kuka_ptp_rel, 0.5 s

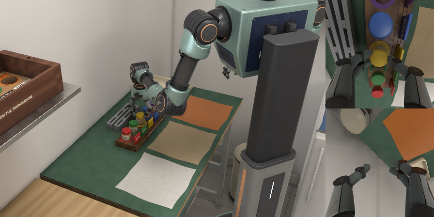R joints 0 -5 109 -2 -90 -97, 486 -209 164, 33 4 -94, -11 99 0, 44, tips 0 -31 146, 12 30 146, -12 30 147. L joints 2 16 93 16 -94 42, 429 329 83, 0 0 -100, -75 -66 0, 31, tips 0 24 145, 12 -24 146, -12 -24 146. Torso joints 901. Base. Camera -1022 882 1106, 77 -35 -54, -41 -91 2

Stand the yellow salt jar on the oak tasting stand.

R: PTP_REL {A1 0.09, A2 -0.06, A3 -0.12, A4 -0.07, A5 0.00, A6 -0.02}
R: GRIP(44.1)
L: PTP_REL {A1 0.09, A2 -0.17, A3 -0.91, A4 -0.17, A5 0.76, A6 -0.25}
L: GRIP(16.7)
